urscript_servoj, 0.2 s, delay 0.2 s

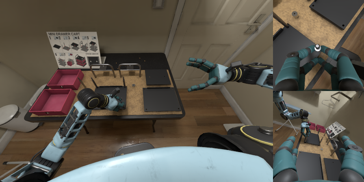R joints 42 115 -66 114 10 68 133, 365 -315 307, 33 93 -16, 90 -25 36, 112, tips 19 -66 131, 19 66 131, -19 66 131, -19 -66 131. L joints 12 24 -34 127 38 -89 77, 397 34 95, 25 -46 -85, -89 -46 -1, 7, tips 18 10 130, 19 -13 131, -19 -6 130, -19 4 130. Torso joints 650. Base. Camera 122 -15 600, 57 -11 -82, -19 -98 0
servoj([0.7265, 2.0093, -1.1538, 1.9885, 0.1744, 1.1828, 2.3265]) # right
rq_move(0) # right
set_thumb([0.019, -0.066, 0.131]) # right
set_index([0.019, 0.066, 0.131]) # right
set_middle([-0.019, 0.066, 0.131]) # right
set_ring([-0.019, -0.066, 0.131]) # right
servoj([0.2153, 0.4224, -0.5897, 2.2107, 0.6671, -1.5514, 1.3495]) # left
rq_move(239) # left
set_thumb([0.018, 0.010, 0.130]) # left
set_index([0.019, -0.013, 0.131]) # left
set_middle([-0.019, -0.006, 0.130]) # left
set_ring([-0.019, 0.004, 0.130]) # left
set_torso([0.650])
set_base([0.000, 0.000, 0.0000])

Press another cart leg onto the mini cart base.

servoj([0.7274, 2.0121, -1.1556, 1.9912, 0.1753, 1.1832, 2.3242]) # right
servoj([0.2255, 0.4178, -0.5909, 2.2173, 0.6693, -1.5702, 1.3595]) # left
rq_move(255) # left
set_thumb([0.018, -0.010, 0.120]) # left
set_index([0.019, 0.018, 0.111]) # left
set_middle([-0.019, 0.022, 0.110]) # left
set_ring([-0.019, -0.025, 0.109]) # left
set_base([0.000, 0.000, 0.0001])
